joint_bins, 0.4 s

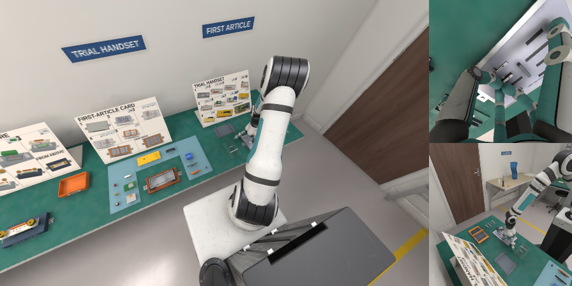R joints 38 39 110 -5 30 154, 444 -316 19, -2 -4 -100, -99 14 1, 3, tips 0 -9 132, 105 -35 135, 7 7 133, -7 7 133, -106 -34 135. Torso joints 681. Base. Camera 8 155 817, 52 -24 -82, -41 -91 0

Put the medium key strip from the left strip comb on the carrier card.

128 128 128 128 127 130 0 128 128 128 128 128 128 128 128 128 128 128 128 128 128 128 128 128 128 128
